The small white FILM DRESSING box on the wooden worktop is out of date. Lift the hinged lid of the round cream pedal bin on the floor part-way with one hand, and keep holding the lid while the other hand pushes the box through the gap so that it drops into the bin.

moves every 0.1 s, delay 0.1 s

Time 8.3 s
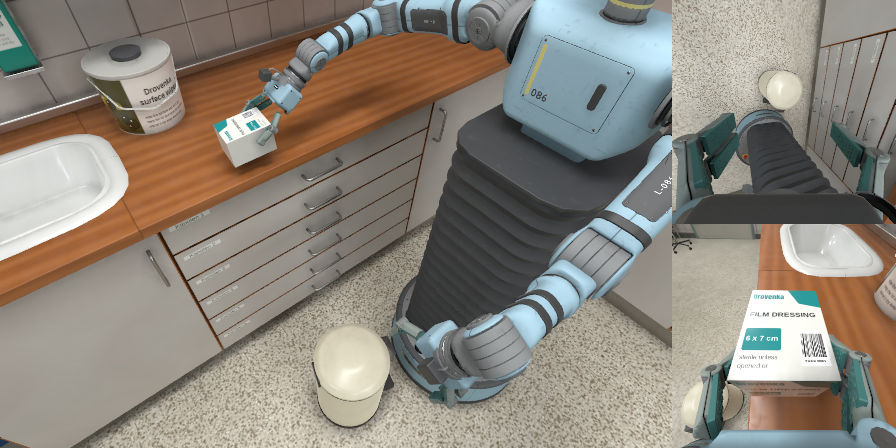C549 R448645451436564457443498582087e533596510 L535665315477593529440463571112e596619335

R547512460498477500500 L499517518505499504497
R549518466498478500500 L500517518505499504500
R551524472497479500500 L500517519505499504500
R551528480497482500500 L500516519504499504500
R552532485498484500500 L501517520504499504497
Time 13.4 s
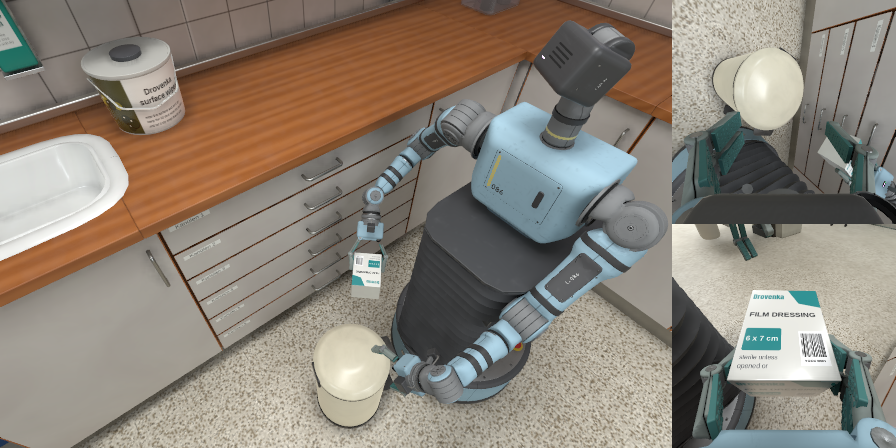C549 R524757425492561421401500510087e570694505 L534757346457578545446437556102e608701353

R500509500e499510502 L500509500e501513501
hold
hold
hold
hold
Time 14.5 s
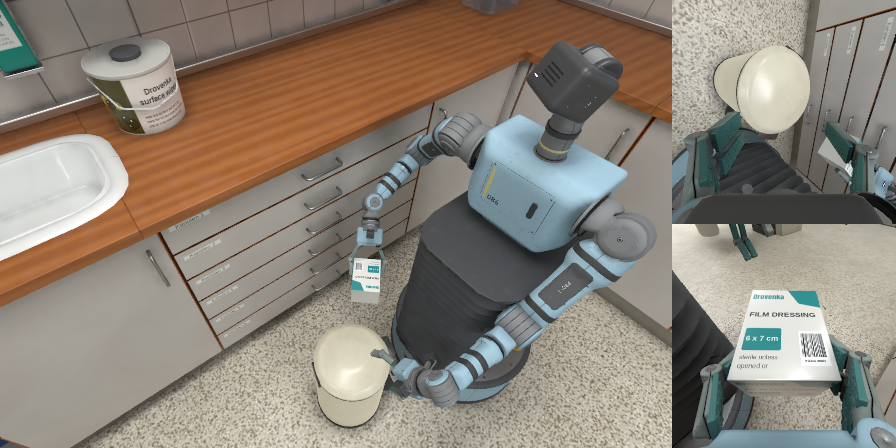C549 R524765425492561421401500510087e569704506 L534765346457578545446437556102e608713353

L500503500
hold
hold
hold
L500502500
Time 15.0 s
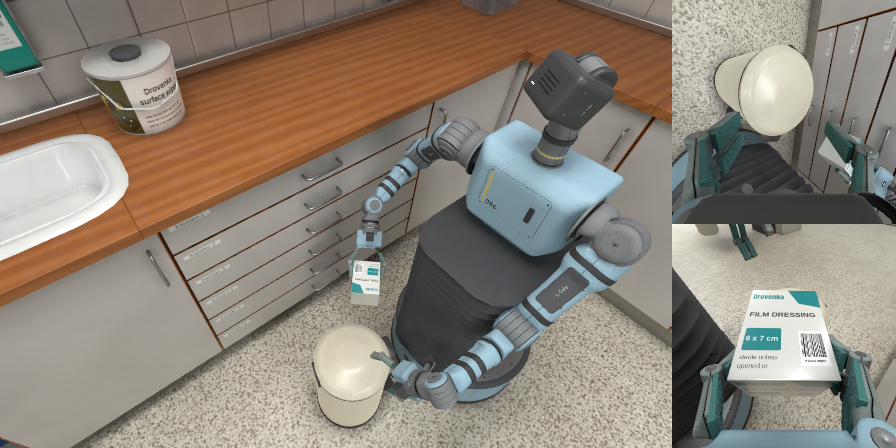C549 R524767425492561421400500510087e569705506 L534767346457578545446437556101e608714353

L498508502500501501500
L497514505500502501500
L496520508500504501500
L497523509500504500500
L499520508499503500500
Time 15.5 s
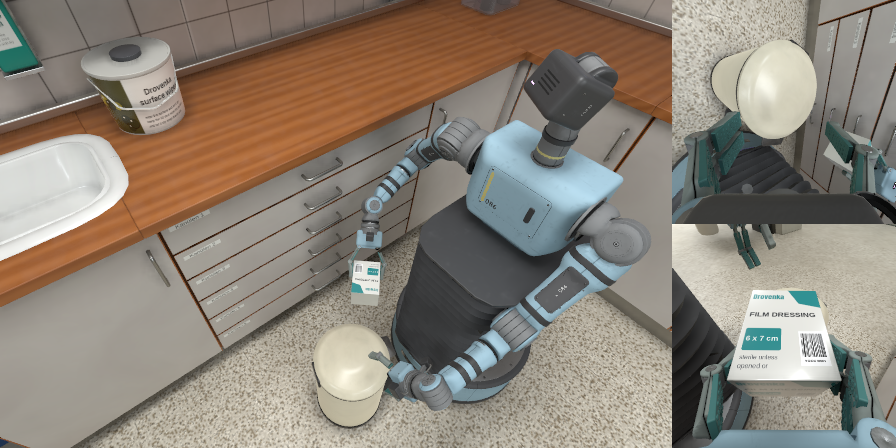C549 R524767425492561421401500510087e569705506 L532775349458577548449436558102e604711352

L500515506499503500500
L500507503
hold
L501500500
hold
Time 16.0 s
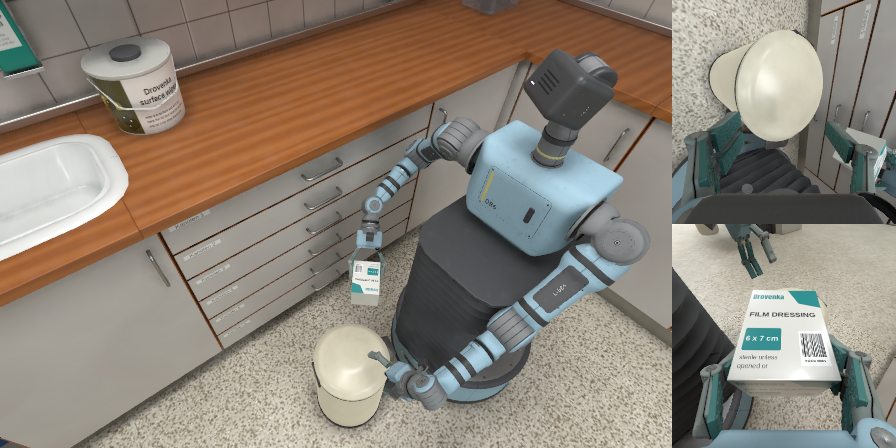C549 R524767425492561421400500510087e569705506 L532778351460577549451437560102e602709351

hold
L500501500
R500504500e501504500 L500505500e499503500
R500512500e501512500 L500512500e500512500
R500520500e501520500 L500520500e499519500
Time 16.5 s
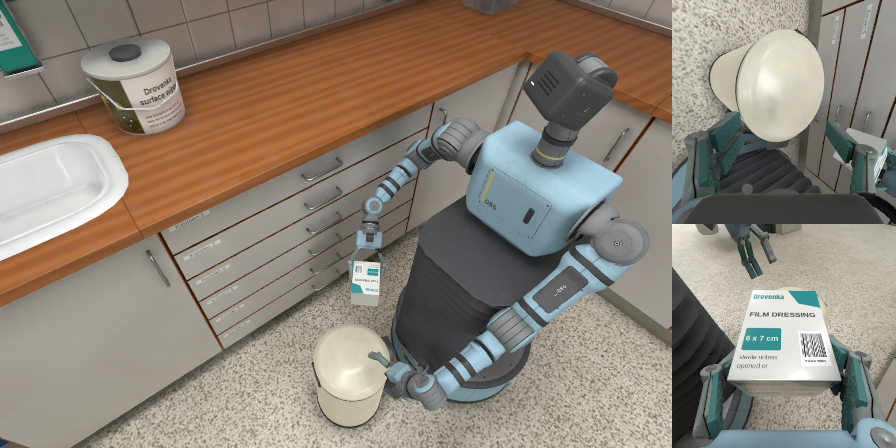C549 R524769425492561421400500510087e569706506 L532780351460577549451437560102e602710351

R500525500e501524498 L500526500e497519498
R500526500e502524498 L499526500e497518497
R500523500e501523499 L499523500e498520499
R500521500e500521501 L500522500e500522500
R500520500e500520501 L500520500e501522501
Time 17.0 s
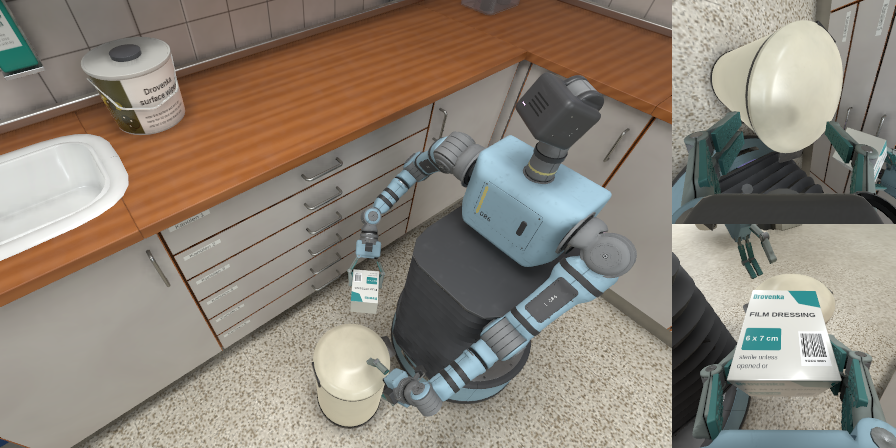C549 R524782425492561421401500510087e570718505 L532793351460577549451437560102e601719350

R500516500e499517503 L500516499e503523503
R500509500e498511505 L500510500e504521504
Le503511503
hold
hold
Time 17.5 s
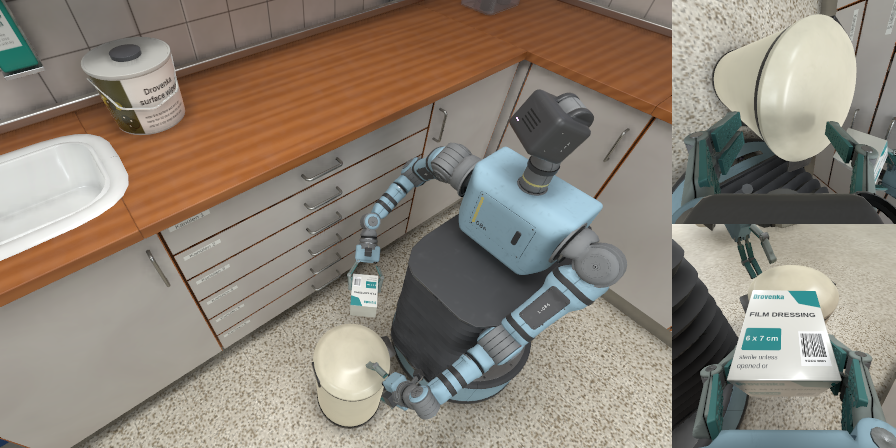C549 R524787425492561421400500510087e569725506 L532799351460578548451437560102e602730351

hold
hold
L499500501
L498501502500499500500
L496503503500498500500
L494503504500496500500
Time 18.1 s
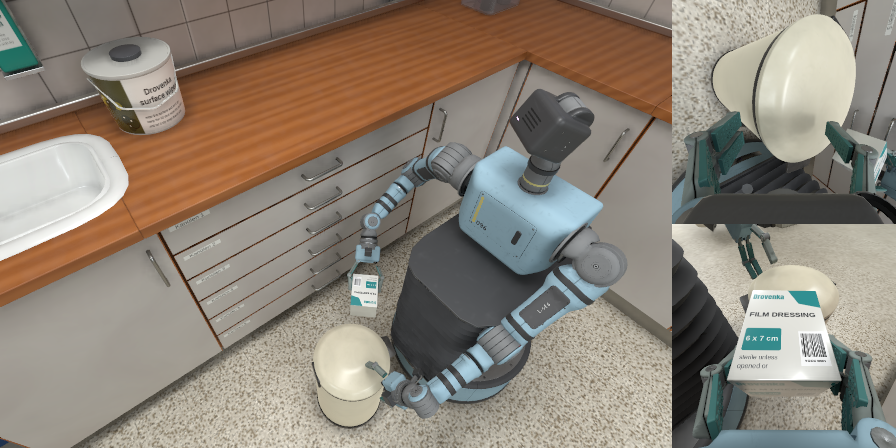C549 R524787425492561421401500510087e569725506 L531799351459578548450437559101e602729351

L493502505500496500500
L493502505500496500500
L494501504
L496500503
hold
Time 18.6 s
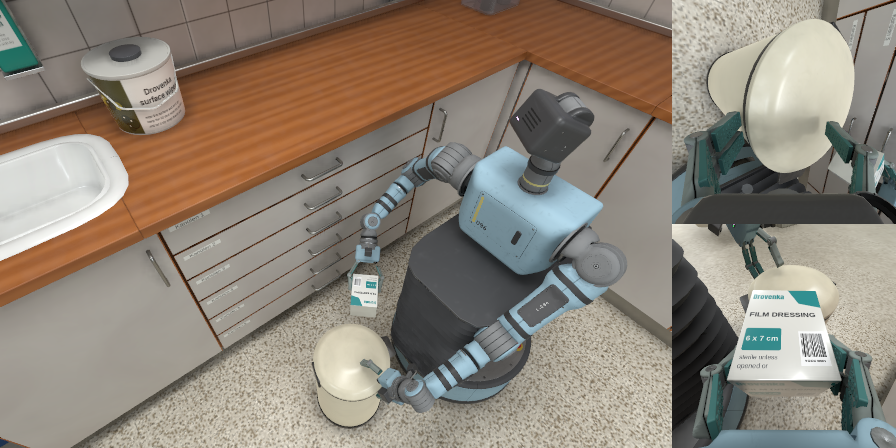C549 R524787425492561421400500510087e569725506 L528800354457577546447437556102e600728353

hold
hold
L499500501
L498500502
hold
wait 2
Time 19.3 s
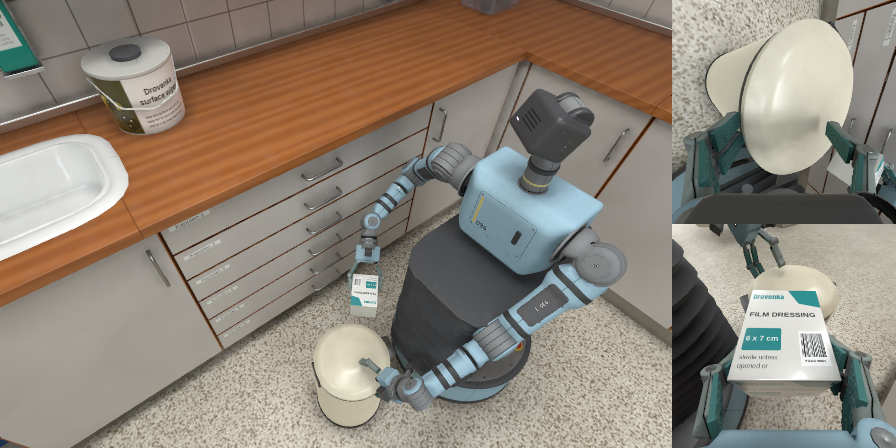C549 R524787425492561421400500510087e569725506 L527800354457578546447437556102e599728353

L499497501500499499500
L498493500502499497500
L496486499505496494500
L494480497509492494500
L493475494513488497500
L492473491516486501500
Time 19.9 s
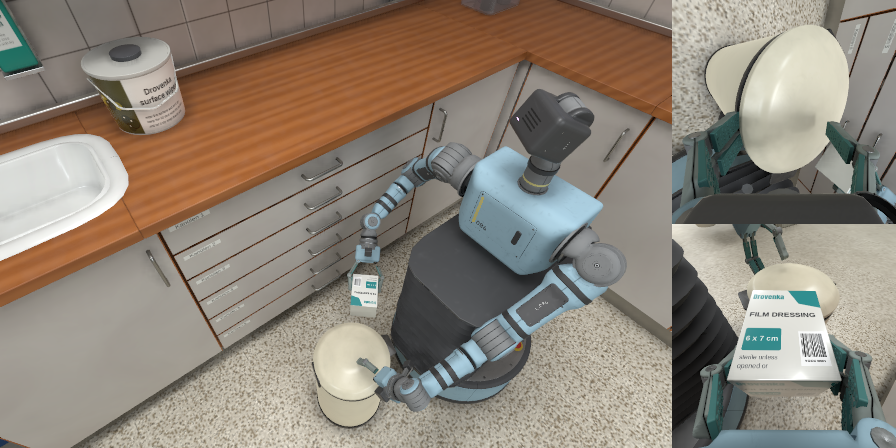C549 R524787425492561421400500510087e569725506 L526795353460578548439438549103e598726352

L491473491518486504500
L491474491518486507500
L490474491518486508500
L489475490518486507496
L484474489515486501500
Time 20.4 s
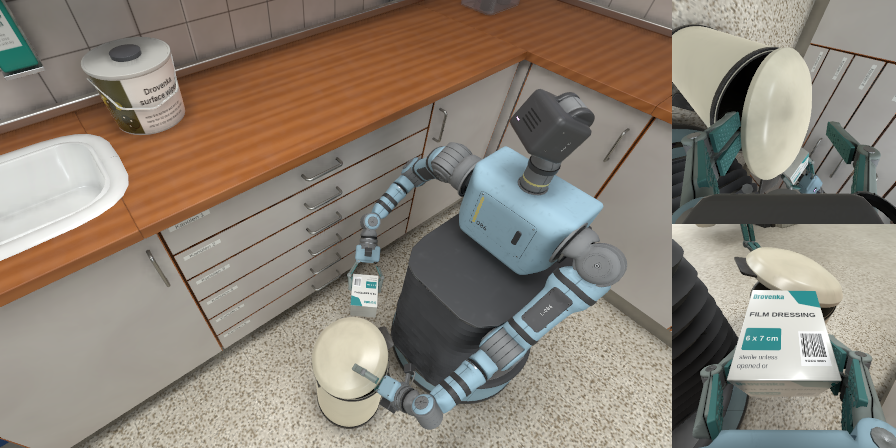C549 R524787425492561421401500510087e569725506 L522780348440556558436424508103e603728346

L481474488512487495472
L486483492507490491500
L493493495504493490460
L497499498502496490472
L498500498501497490462
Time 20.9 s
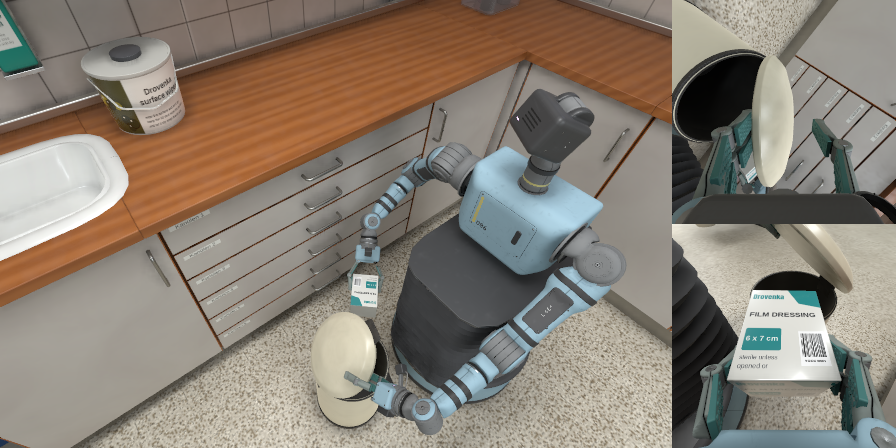C549 R524787425492561421400500510087e569725506 L516772343436554555429431485064e601725344

L498501499500497490500
L497500499500498491476
L497500499500499493500
L498501499500499495500
hold
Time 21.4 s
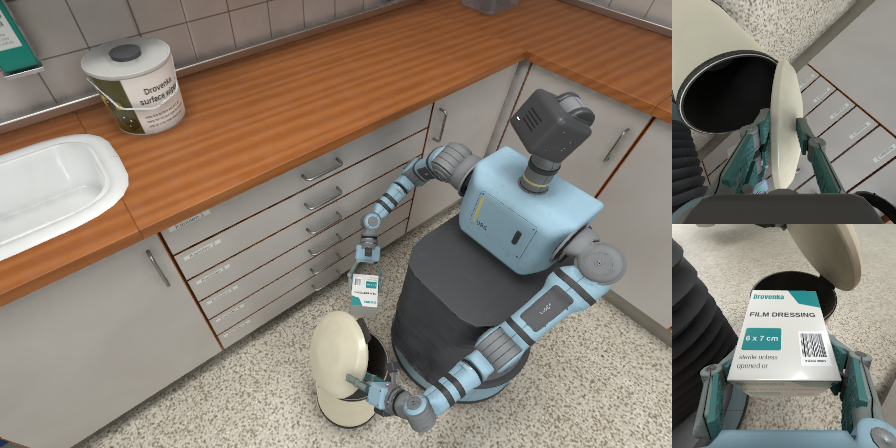C549 R524787425492561421400500510087e569725506 L514771342443562553420443480031e596720343

L500502500
hold
hold
R499495495499501499500
R496492489498501499500
R493493478
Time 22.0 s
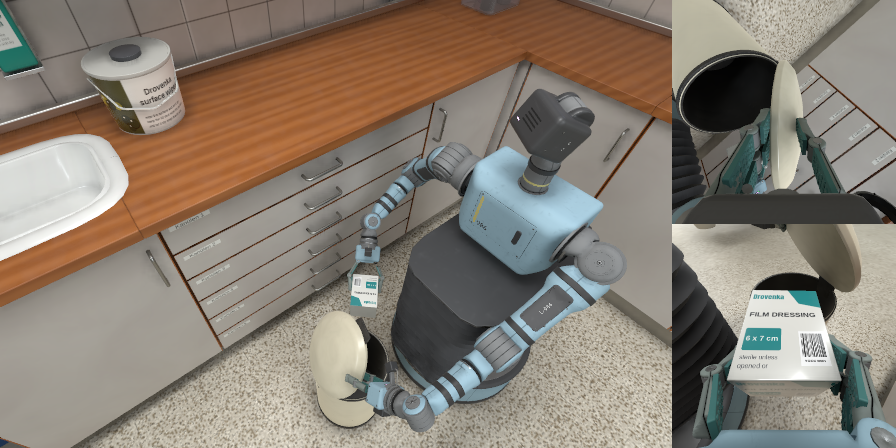C549 R524786424492560421401501511087e569726506 L514771342443563553420444480031e596720343

R490497469500501501500
R489500464503501501500
R490503465505501500500
R490504465507501498500
R492503463508501495500
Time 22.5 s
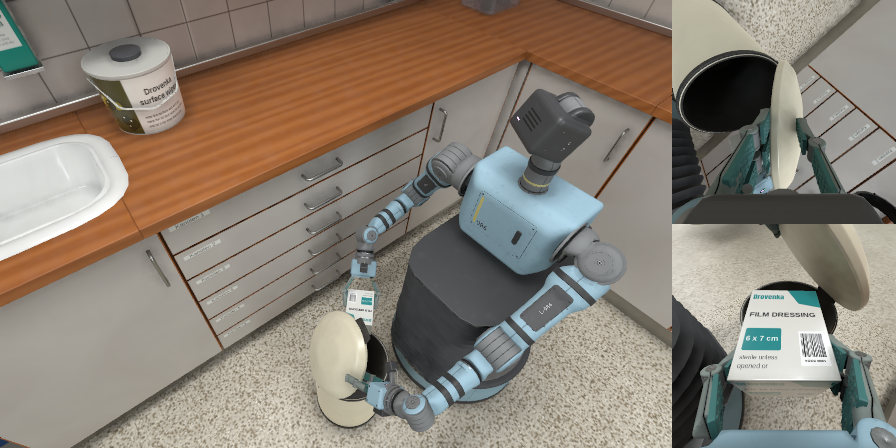C549 R518786405492565424401501512087e569739487 L514771342443563553420444480031e596720343

R497502463506500492500
R501502463502499492500
R504505462496498496500
R505508464491498502500
R504511469490500506500
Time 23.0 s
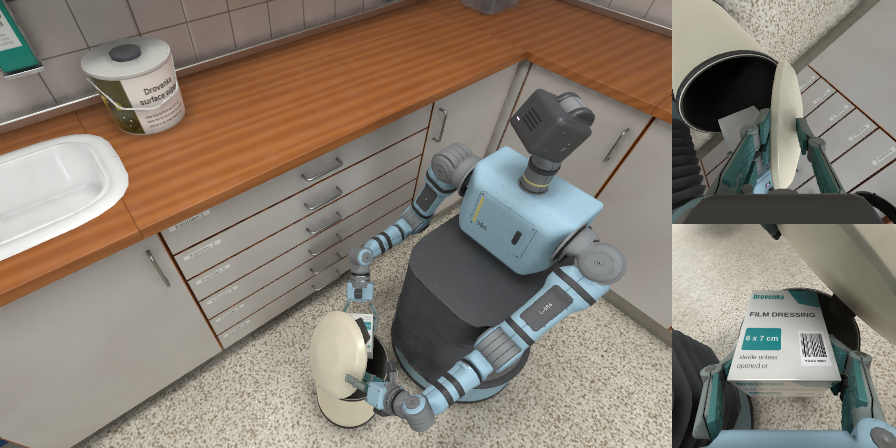C549 R519789387500567425401510509087e566744467 L514771342443563553420444480031e596720343

R501511477491501509500
R500509486494502508500
R500506493497502505500
hold
R500501500500500501532
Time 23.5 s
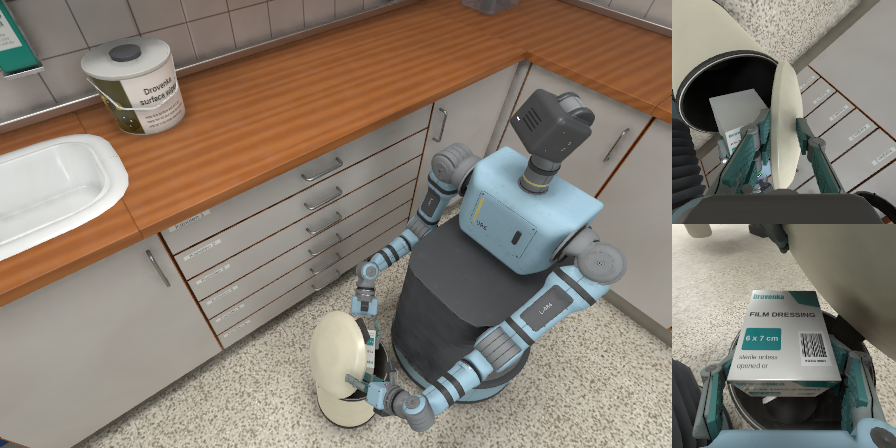C549 R520793377492557418401500510087e571746459 L514771342443563553420444480031e596720343

hold
hold
hold
hold
hold
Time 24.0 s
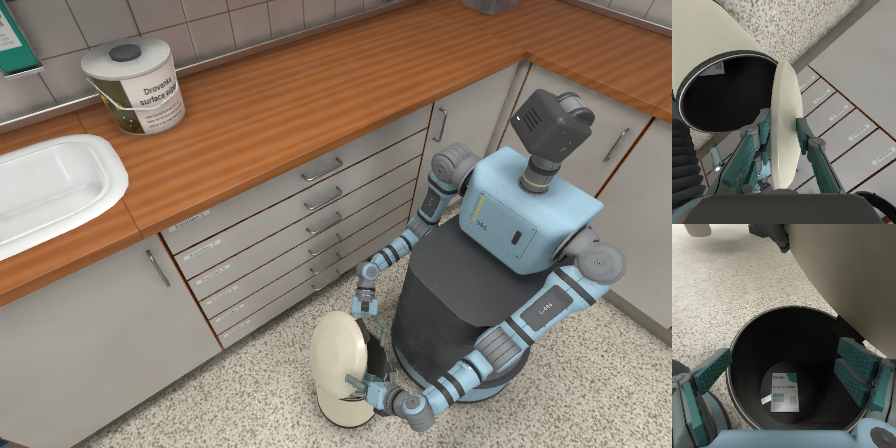C549 R520793377491557418401500510119e571746459 L514771342443563553420444480031e596720343

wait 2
R497503501500503499500
R493505504499507499500
R487507512498512500500
R483507522497515501500
R484501532498512504500
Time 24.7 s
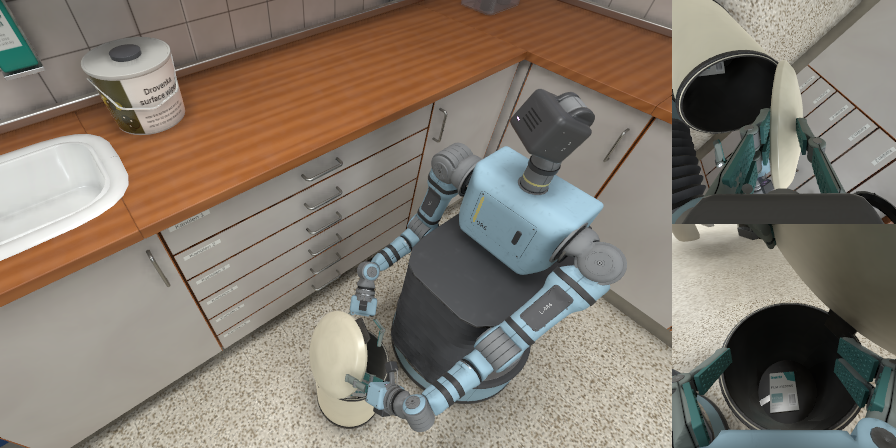C549 R516795379484556419402501520119e572746461 L514771342443563553420444480031e596720343

R487493539498508506500 L501503501500500498510
R493486541499502507500 L503504501499501500505
R500481540500497507500 L504503501499502503527
R509481538501492505500 L503501501499502507500
R515484538502488501500 L502499501500502509540
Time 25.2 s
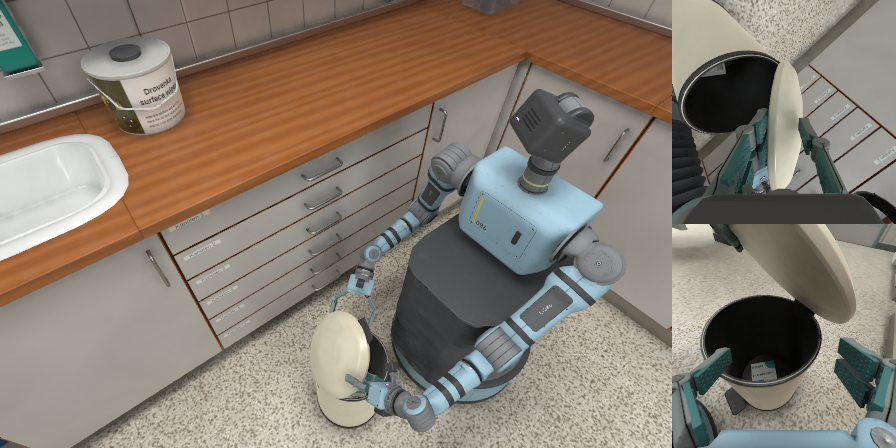C549 R512789401472552419404492528119e574740485 L515772342442561553421441481047e598722344

R516495540503488495500 L502499502499503510530
R514504540505491491500 L502500502499503511528
R516506537505494492500 L505503503499504512500
R518502530503496495500 L508505504498504512500
R517498520502497498500 L507504503499503508500
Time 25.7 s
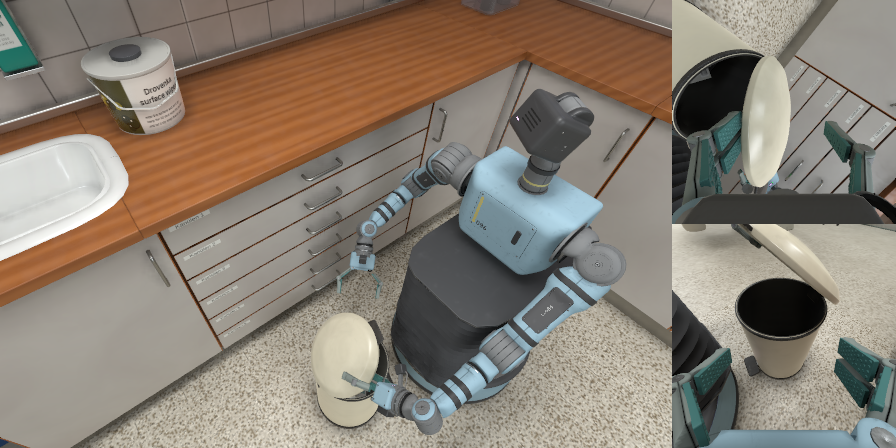C549 R519788419488559420401499514119e569731500 L516772343434551555432428486101e601726344

R512496510501497500500 L503501502
R507497503500498500500 L501501501500501501500
L502503501498501501500
L507511505494506500500
L512520510489511499500
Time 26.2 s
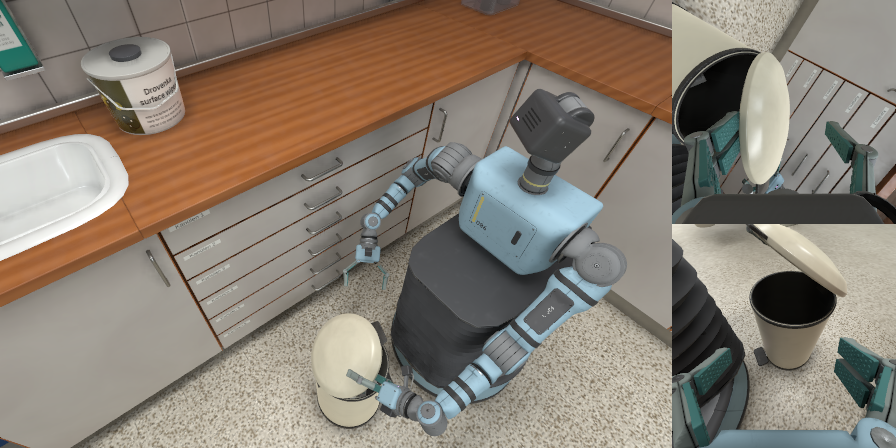C549 R524787425492561421401500510119e569725506 L518774345432547557438422490101e604728345

L512524511485513497500
L509523511484513495500
L507523511483513493500
L507523510483513493500
L507524510484514496500
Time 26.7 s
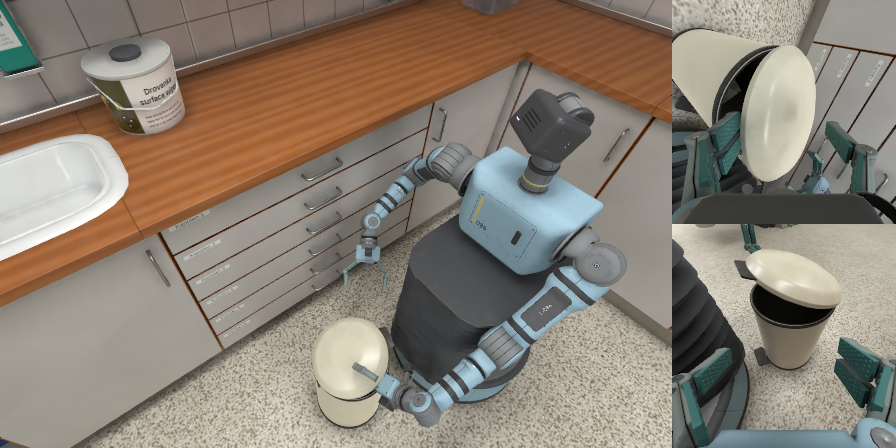C549 R524787425492561421401500510119e569725506 L524787351450568554434430528101e599726349

L506523510485515499500
L506518507489511501500
L505513504493507502500
L503508502496504502500
L501504501498501502500
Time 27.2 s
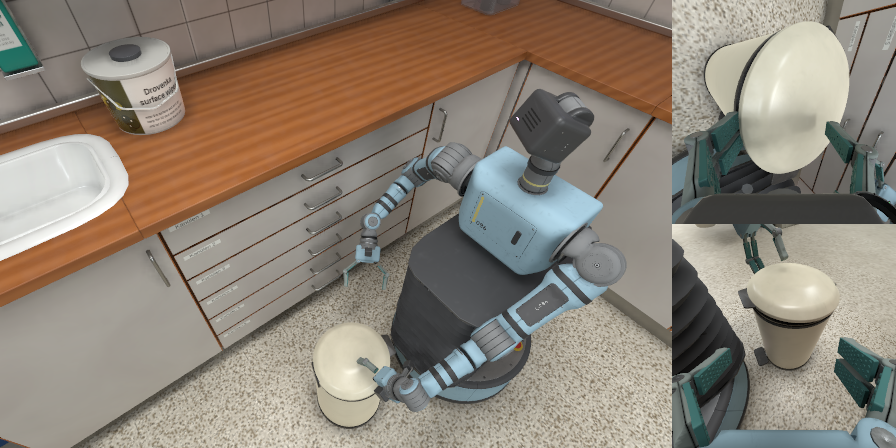C549 R524787425492561421401500510119e569725506 L527797354461578548442438554101e597726352

L500502500499500502500
L500502500
L500502500500500502500
L501503500
L501504500499500502500
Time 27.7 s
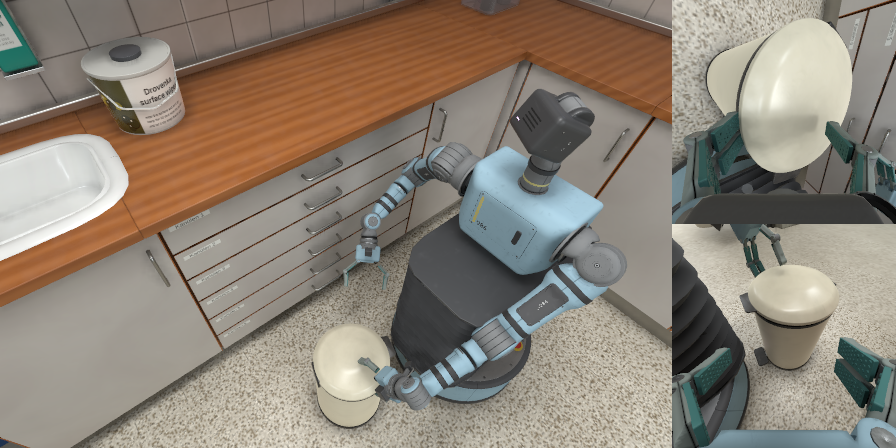C549 R524787425492560421401500510119e569725506 L527798354459578546445438556102e598727353

L501504500499500502500
L502502496500500502500
L504500489501500502506
L506496478
L508491469500500500513
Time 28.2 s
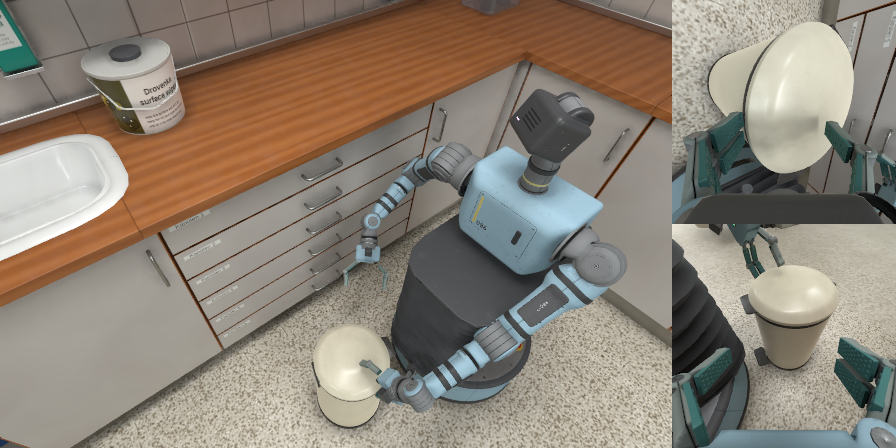C549 R524787425492560421401500510119e569725506 L528800352456578546447437556101e600728352

L508487464
L507484464500500500505
L506481466
L506480470
L505483478
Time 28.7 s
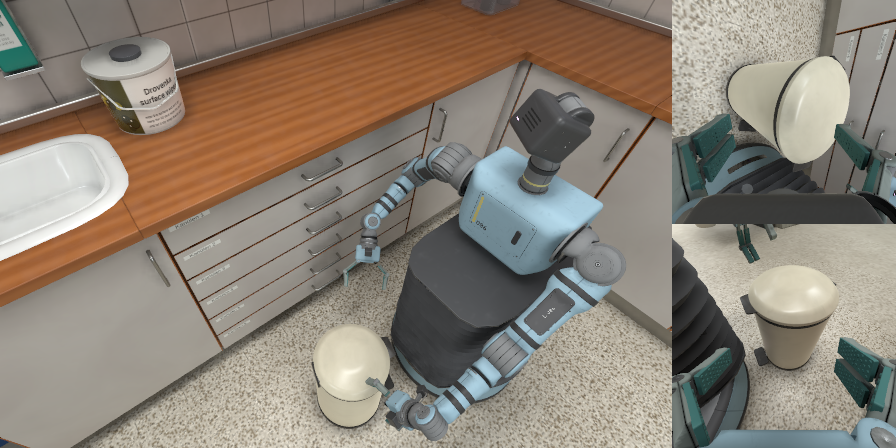C549 R524787425492560421401500510119e569725506 L532793334456577545447437556118e602724341

L503489487
L501495494
L501498498
hold
hold
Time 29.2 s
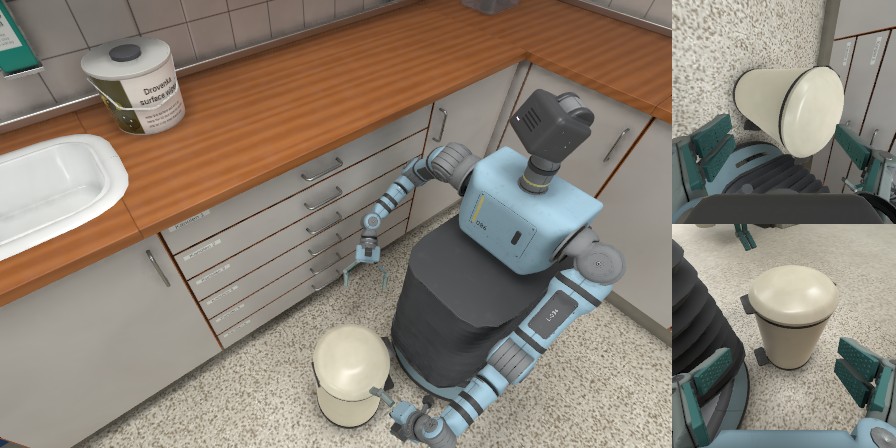C549 R524787425492560421401500510119e569725506 L534787328456577545447437556118e603723337

hold
hold
hold
hold
hold
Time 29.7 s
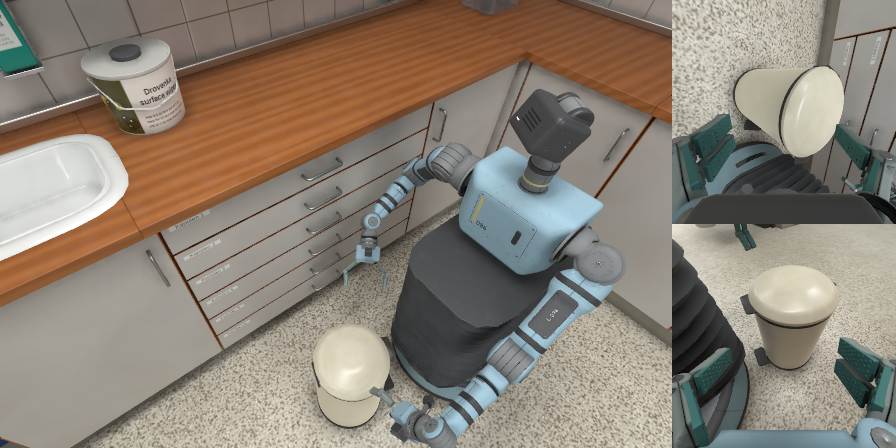C549 R524787425492560421401500510119e569725506 L534787328456577546447437556118e603723337

hold
hold
hold
hold
hold
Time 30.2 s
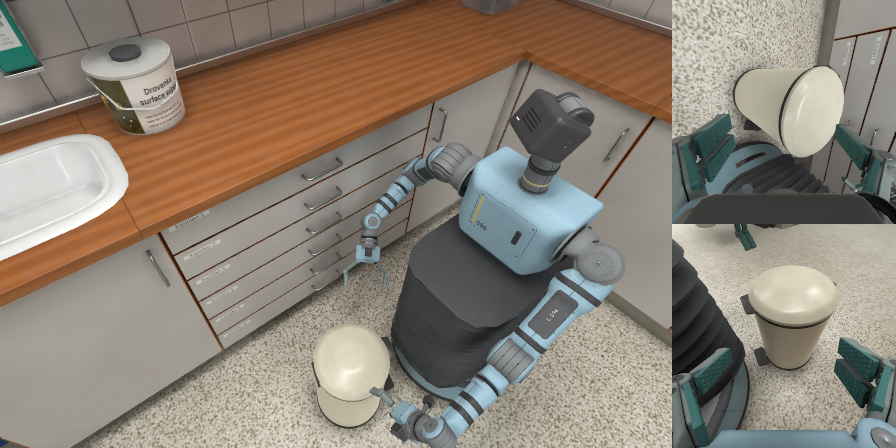C549 R524787425492560421401500510119e569725506 L534787328456577546447437556118e603723337

done
